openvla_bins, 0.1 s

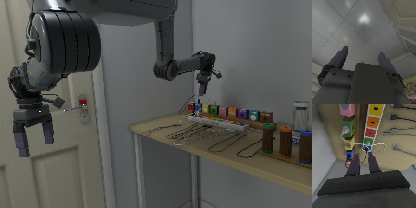R 282 -67 1370, -6 90 44, -52 35 -78, 27. L -365 129 694, 6 98 18, 24 -19 95, 94. Base. Camera 375, -6 -98 -18

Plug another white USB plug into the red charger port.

124 131 113 125 120 112 72 128 128 128 128 128 128 255 128 128 128
